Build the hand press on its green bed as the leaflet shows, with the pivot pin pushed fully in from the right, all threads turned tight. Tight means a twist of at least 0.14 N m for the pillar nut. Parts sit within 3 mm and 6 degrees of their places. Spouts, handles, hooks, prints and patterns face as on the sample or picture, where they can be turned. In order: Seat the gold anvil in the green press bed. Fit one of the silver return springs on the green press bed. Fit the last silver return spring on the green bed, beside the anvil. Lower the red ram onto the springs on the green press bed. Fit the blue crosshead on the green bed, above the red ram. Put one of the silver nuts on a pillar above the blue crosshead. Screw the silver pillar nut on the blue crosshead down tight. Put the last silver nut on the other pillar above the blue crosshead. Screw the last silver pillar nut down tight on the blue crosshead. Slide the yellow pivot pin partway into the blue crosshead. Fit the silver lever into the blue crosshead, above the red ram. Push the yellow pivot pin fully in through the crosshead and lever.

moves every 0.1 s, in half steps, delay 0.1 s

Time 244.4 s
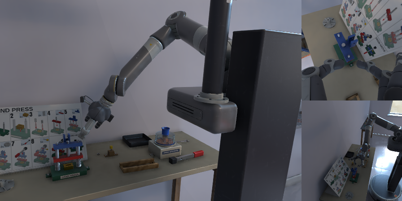C512 R428595502446584500494496600030t500470657i530624657m500523660r470625657e528464529

R514502515500464493500t500503500m500498499r500499501
R516502515500464493500t500505498i500495504m500492497r500495504
R515500516502466494500t500500499i500501500m500498499r500501500
R515500516502466494500t500504499i500497503m500494498r500497503
R518500516502464494500t500501501i500503498m500504502r500503498
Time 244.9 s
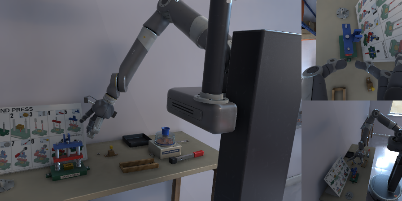C512 R432596506453587484461496592020t500475657i530623659m500518658r470622659e514451513

R521502515503464492500
R521504515505466494500
R519504514505466494500r500501499
R524502515505464494500
R524502515505464494500
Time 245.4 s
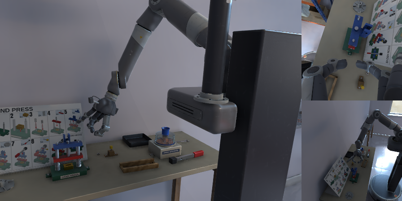C512 R437597510464590474434496575022t500476658i530624657m500521660r470624658e509450508

R523502517505466494500
R523502517505466496500r500502498
R524502515505464496500
R523502517506464495500
R519502514506466495500
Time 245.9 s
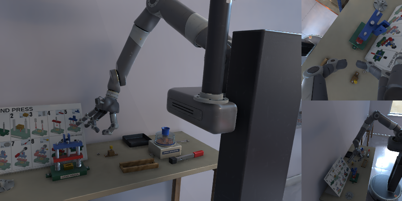C512 R445597515480593468411496545023t500476658i530625657m500522660r470623659e506452507

R518502516507466498500
R519504519507464498500
R516504519507464498500
R513506517507466498500
R511506516507466498500
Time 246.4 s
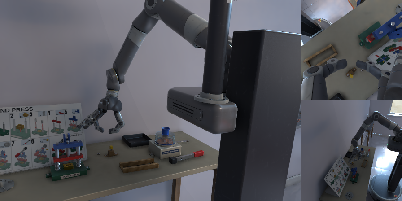C512 R450598519492595469401496516023t500476658i530625657m500522660r470623659e505454507

R510506517506466499500
R506506519507464500500
R504508518507464500500e485510494
R501508518507466500500
R499508519507466500500
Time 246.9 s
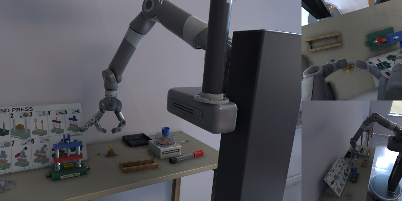C512 R452600524502597474402497482023t500476658i530625657m500522660r470623659e502456507

R497508520506466502500
R496510519506464502500
R495512521508464503500
R490512520508466503500
R489512519506466505500
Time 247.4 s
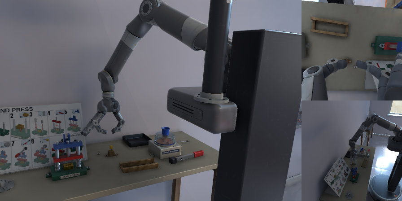C512 R451603530507598482414497450023t500476658i530625657m500522660r470623659e500460507

R487514518506464505500
R489516519506464505500
R486516519506466505500
R485518516505466504500
R484520515504466505500
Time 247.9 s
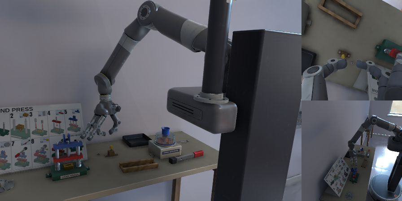C512 R448607535508599490436498424023t500476658i530625657m500522660r470623659e498464508

R481522516505466506500
R481524516505464506500
R479524515505464506500
R479526512504466505500
R477524511502468507500
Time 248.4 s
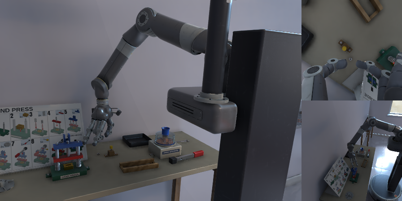C512 R442613539506600496465499406023t500476658i530625657m500522660r470623659e497471510

R487514508502480504500
hold
hold
R501500498
R500504500500498500500
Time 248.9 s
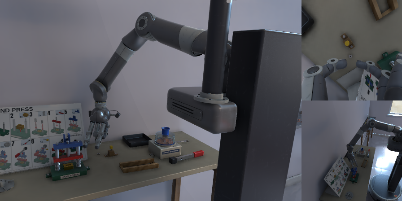C512 R439616541504600498480499402023t500476658i530625657m500522660r470623659e496475512

R489514504500486503500
R478526509502474507500
R478542509502474507500
R486552505500480503500
R493546502
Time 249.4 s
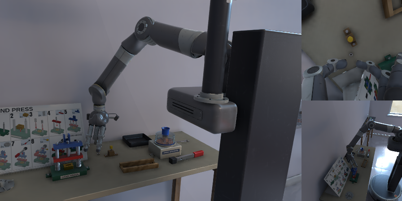C512 R435624543501600500497500400023t500476658i530625657m500522660r470623659e495484514

R498534503502498501500
R499518502
R501506498
hold
hold
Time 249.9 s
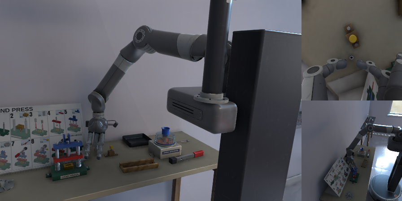C512 R435630543500600500500500400023t500476658i530625657m500522660r470623659e494488514

hold
R500510500499496502500
R498520499499490502500
R498524499500490500500
R498524499500494500500
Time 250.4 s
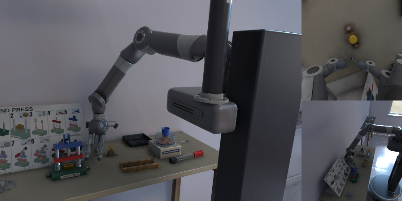C512 R435633543500600500504500400023t500476658i530625657m500522660r470623659e494491515

R500522500
R502520501
R502516501
R500512500
hold
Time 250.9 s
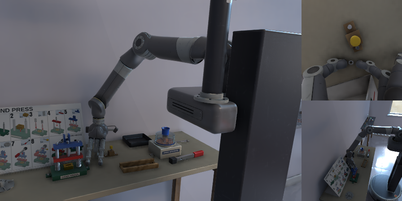C512 R435638543500600499506499400023t500476658i530625657m500522660r470623659e494495515

hold
R500506497t500505500m500496500r500502498
hold
Rm500496501
Rt500503501m500496501
Rt500503501m500496501
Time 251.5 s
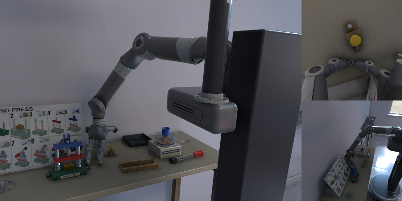C512 R434638543499600500506500400015t500480657i530625657m500518659r470622659e494495515

Rm500496501
Rt500503500m500495500
R503506500t500504500m500495500
Rt500499500m500499500
Rt500501499i500498502m500497498r500500499
Ri500493506m500496498r500496503
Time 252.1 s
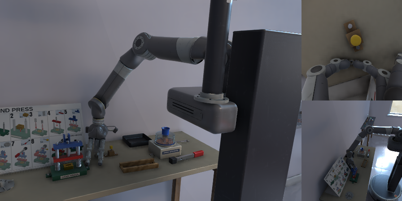C512 R434638543499600500506500400008t500483658i530625657m500514660r470622659e494495515

Rt500503499i500492507r500494505
Ri500491507r500493505
Ri500492506r500493505
hold
Ri500492506m500495498r500495504
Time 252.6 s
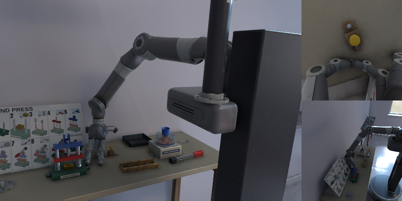C512 R434638542499600498506498400007t500483657i530618663m500513660r470616664e494496515

hold
Ri500492505
R502502504
R502494504
R502484501i500492505r500497502
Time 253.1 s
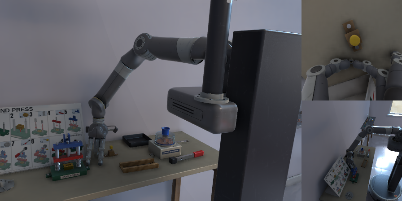C512 R434637543500600498506498400006t500483657i530612667m500512660r470613667e495495516

R500474500t500503499i500492505
R500464500i500492505
R501458498
R501446498
R502430497500504500500
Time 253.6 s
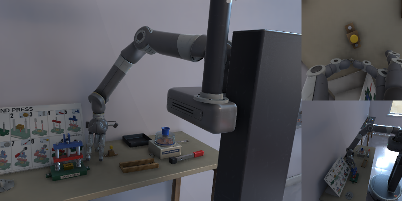C512 R435629543499600500506500400006t500483658i530602673m500512660r470607671e496485515

R503414492500508500500
R503402490500510500500e511418478
R501398486498510499500
R497396480500512497500
R493398475500516497500
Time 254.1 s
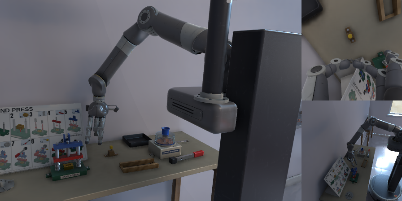C512 R435606540499600500499500400006t500483658i530601674m500512660r470607671e499467511

R487402468498518499500
R473416455498524499500
R456440438498530499500
R445472427498532499500
R441500422501534498500
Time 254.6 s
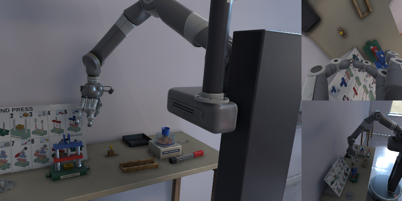C512 R429582529499600500478500402006t500483658i530601674m500512660r470607671e500450500

R444520421501536498500
R446530422500536500500
R449524425499536502500
R454510428499536502500
R456502428500534500500
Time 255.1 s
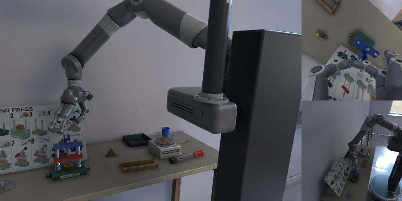C512 R414586508500600500447500415006t500483658i530601674m500512660r470607671e488455487

R456506428500534500500
R462516434500530500500
R470530450500524500500
R481538469499516502500
R492536487499508502500
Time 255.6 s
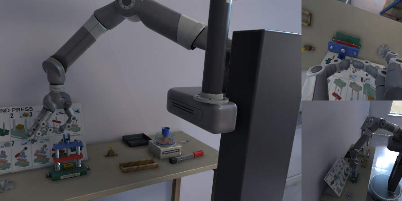C512 R403590490501600500424501435006t500483658i530601674m500512660r470607671e479461475

R500526500
R502512501
hold
hold
hold
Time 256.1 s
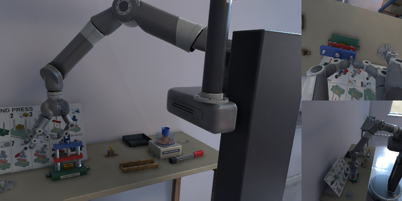C512 R401596488500600500422500438006t500483658i530601674m500512660r470607671e477465474

hold
R502500501
hold
R502500501
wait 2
R499508502t500504498m500494498r500504497
R499518502t500507496i500500499m500490495
R499518502t500509495i500499500m500486493r500503498
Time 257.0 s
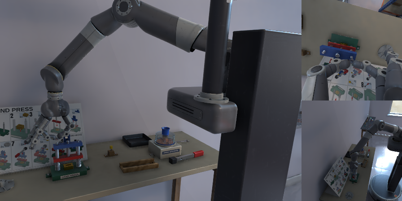C512 R402597488500600500422500438006t500483658i530601674m500512660r470607671e477465475

R499512502502500501500i500497501m500486492r500502499
R500510500i500496502
R501510498i500495502
R500508500r500499500
R499508502t500510495
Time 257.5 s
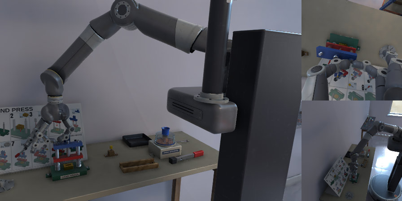C512 R401601488500600500422500438005t500484658i530596675m500512660r470609670e476468475

Ri500499501m500485492r500498501
Rr500495503
Rr500494504
hold
R500504503500506500500
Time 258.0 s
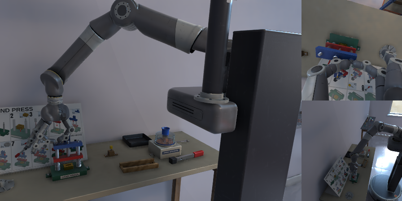C512 R401601488499600500422500438005t500484658i530595676m500512660r470603673e476468474

R500504503500538500500r500500499
R500504503498574499500
R500504503498590499500
R499504502500592500500r500496502e489504464
R499504502500592500500r500494503
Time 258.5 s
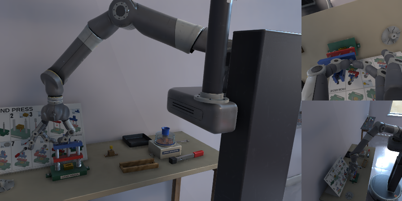C512 R402601489500600500401500488005t500484658i530595676m500512660r470602673e475468471

R498504503500590500500
R498504503500592500500
R497504500502592501500
R496504502502592501500
R496504502500586500500
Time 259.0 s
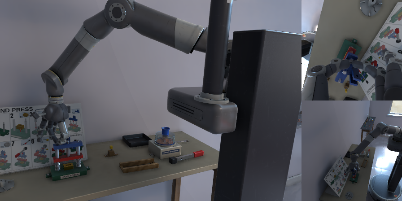C512 R402601489500600500427500568005t500483658i530595676m500512661r470596676e473469462

R494504501500552500500
R493504502502518501500
R493504502
hold
Rt500508496m500490494r500499500
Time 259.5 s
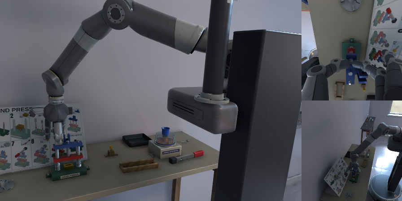C512 R402601489500600500453500588005t500483658i530595676m500512661r470596676e472469458

R493504502500500500500t500503499m500496498
R493504502501500498500t500499500m500501500r500501500
R493504502509500494500t500498500m500502500r500501500
R494504501517492487500t500497500m500504501
R496502499511456488500t500496500m500506500
R497502500502424491500i500515492m500506500r500514492
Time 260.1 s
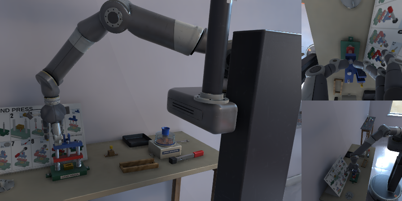C512 R401601489506600507446497584010t500480658i530595676m500514661r470596676e471472454

R500500503496444495500i500517491m500504499r500520488
R503500502498480499500t500499499i500521487r500520487
Ri500515489r500515489
Ri500513490r500510492
R500500497t500502500r500507494
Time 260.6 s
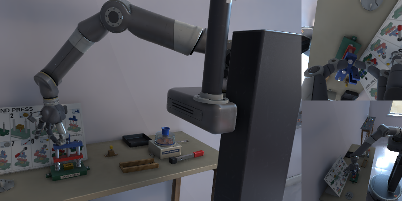C512 R401601489506599508422499562017t500478658i530617663m500518660r470619662e471472456

Ri500505496
Rr500502498
R498500499i500501499
Rr500501499
Rt500501500
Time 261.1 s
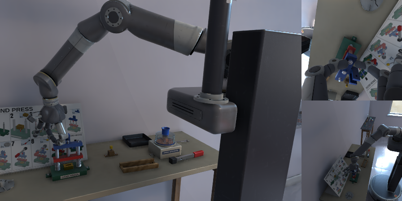C512 R401601489506599508422499563016t500479658i530623658m500518660r470624657e471472456

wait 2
R500500500496456495500t500500501m500495500
R500500500494410491500t500499500
R500500503494396491500t500499500m500495500
R502500501493404492500m500495500
R501500498496442495500m500495500
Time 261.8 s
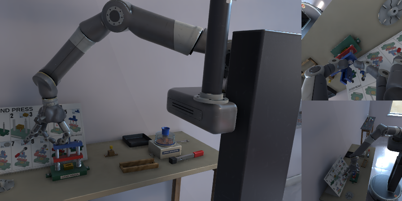C512 R401601489506599509401505514012t500479658i530623658m500514660r470625657e472472461

R500500500498488499500m500495500
R500500500502540504500t500501500m500499500e497500480
R502500501505582506500t500504499i500500499m500497498r500498502
R503500500507598508500t500504498i500498502m500497497r500496504
R502500501506600509500t500505498i500497502m500495497r500495504
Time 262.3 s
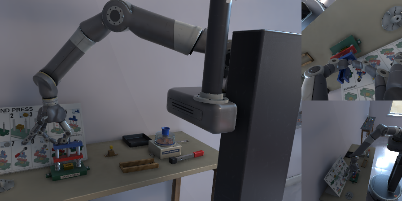C512 R401601489506599508402505519008t500479658i530623659m500510660r470624657e471472460

R502500501506600509500i500499501r500493505
R502500501507602508500i500499501r500493506
R500500500507600508500m500494497r500495504
R498500499507592508500t500505498i500499501m500493497r500495504
R500500500505556506500t500505498i500498502m500492496r500495504
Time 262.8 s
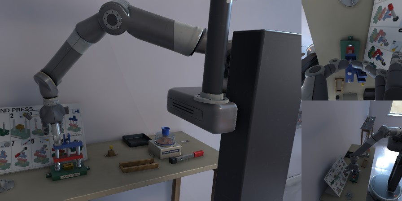C512 R402601489507599508461495592006t500481658i530618663m500510660r470616664e470474452

R500500500503518502500t500506498i500497502r500494504
R498502499500502500500t500506497i500497502m500491495
Rt500507497i500498501m500489494r500497502
Rt500505498m500492496r500499501
R500502497t500502499i500503498m500497498r500501500
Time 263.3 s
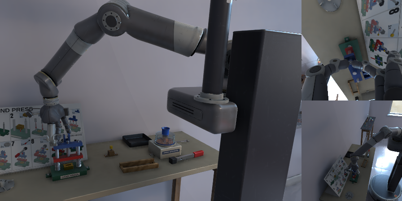C512 R402601489506599508486493599006t500481658i530611669m500510660r470609669e470474449

R500502493500492500500t500499500m500501500r500501499
R500502493498460496500t500497500m500502500
R499502494495426494500t500495500m500503500
R498502496493412492500m500503500
R500502497494408491500t500499500
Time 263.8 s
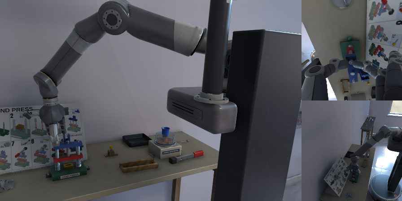C512 R402601488506599508450496587012t500479658i530613667m500513660r470610668e470473453

R501500498496408492500t500501500m500502500
R500500500495410494500
R500500503493412492500i500503498m500503500r500504498
R500500503493418492500t500501500i500507494r500509494e505498524
R500498500496450495500r500510492
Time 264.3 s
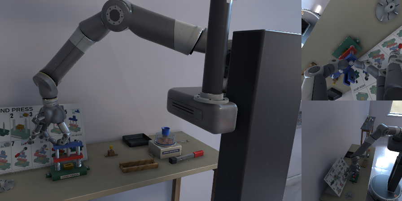C512 R401602488506599508403504526014t500479658i530613666m500516660r470611668e471471460

Ri500509492r500507494
R500500497500498500500i500509492r500505496
R500500500i500509492r500507494
Ri500507494r500508493
Ri500503497r500505496
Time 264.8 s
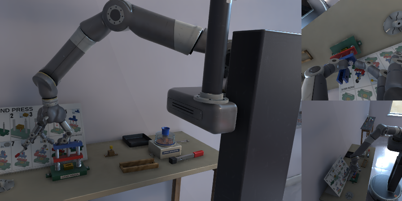C512 R401601488506599508400506503016t500479658i530620661m500518660r470621660e472471461

Ri500505496
R500500500498480499500t500505501m500495500r500501499
R501500498496442495500
R501500498495418494500t500505500m500495500
R500500500495410494500t500499500m500495500
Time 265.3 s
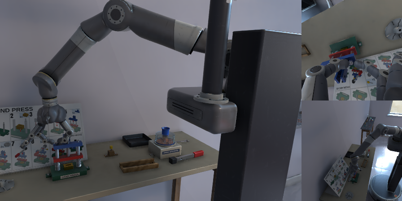C512 R401601487507599508402508482010t500482658i530622659m500515660r470625657e472471463

R497500500496430495500m500495500
R497500500498468496500t500500499m500499499
R499502502500514500500t500504498i500500499m500496497r500498502
R502502501504558505500i500498501m500497497r500496503
R500500500507582508500t500505498i500498502m500496498r500495504
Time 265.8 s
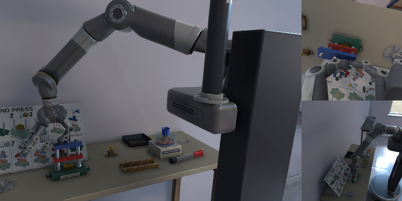C512 R401601487507599508418510443007t500481658i530622659m500511660r470625657e473471466

R500500500507590508500i500499500m500495497r500496504
R500500500504590508500t500505498i500500499m500494497r500492506
R500500500504590508500i500499501m500493497
R502502501507590508500t500505497m500492496
R502502501507590508500t500506497i500501499r500493504
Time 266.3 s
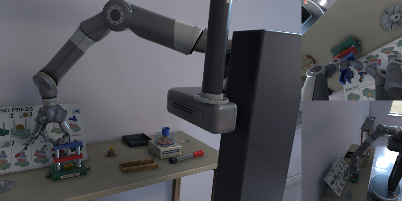C512 R401601488506599508405504532006t500483658i530614666m500512660r470614665e471472458

R502502501507590508500m500490495r500493505
R503502500507590508500t500506497i500498501m500489494r500492505e495508464
R503502500507588508500t500507497i500496503r500494504
R503502500505588506500i500493504m500488493r500495503
R503502500504568505500t500507496i500493505m500487492r500495503
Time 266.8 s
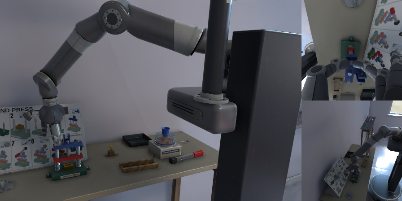C512 R401601488506599509455495589006t500483658i530613666m500512660r470606671e470473451

R503502500502532504500t500507496m500486491r500495502
R502502497502508501500t500508496i500493504m500485491r500495502
Ri500496502r500495502
hold
Rt500504498i500501499m500492496r500499501
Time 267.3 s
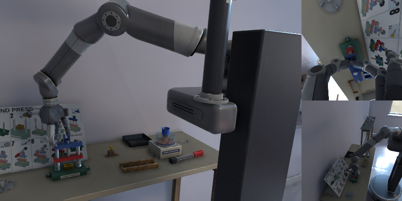C512 R401601488506599508486493599005t500484658i530603672m500512661r470597675e470474448

Rt500499500i500503499m500499500r500502499
R501502498498476499500t500498500m500501500
R501502498496440495500t500497500m500503500
R501502498494416491500t500495500m500504500
R498502499494408491500t500497500m500504500
R498500499493408492500i500500499
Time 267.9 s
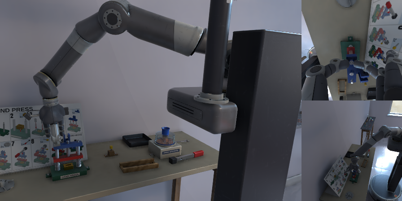C512 R402601488507599508450496587011t500481658i530606671m500515660r470599674e470473452

R500498500493410492500i500504497m500503500r500505498
R502498501495410494500i500507495m500501500r500513492
R500500500495410494500i500513491r500519488e503496522
R500500500495432494500i500512491r500516489
R500500500498468496500i500510492r500512492
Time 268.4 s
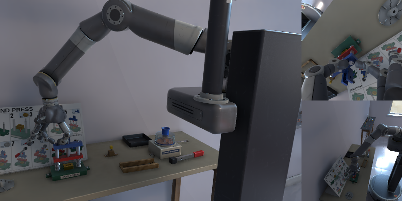C512 R401602488506599509401505516016t500479657i530612667m500518660r470610668e472471460

Ri500506495r500508494
Ri500505496
Ri500505496
R500500500498480499500t500505500m500494499r500501499
R500500500495444496500
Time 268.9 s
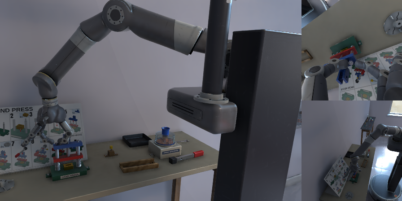C512 R401602488506599509400507500016t500479658i530623659m500518660r470624658e472471462

R502500501495418494500m500495500
R500498500495410494500t500499500m500495500
R498500499496430495500t500499500m500499500
R498500499498468496500t500502498i500498502m500496497r500499500
R500500500500514500500i500496504r500498502
